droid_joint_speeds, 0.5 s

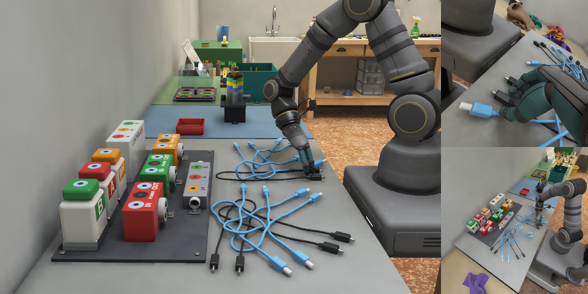R joints 41 24 1 119 17 76 -133, 256 -121 16, -33 0 -94, 2 100 0, 28, tips 13 19 104, 18 59 105, 4 59 105. Torso joints 519. Base. Camera 476 863 415, 0 -94 -33, -100 0 0

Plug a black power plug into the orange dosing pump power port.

[0.00, 0.00, 0.00, 0.00, 0.00, 0.00, 0.00, 0.97, 0.002, 0.009, 0.001, 0.000, -0.011, 0.000, 0.000, -0.014, 0.000, 0.000, 0.000, 0.000, 0.000]
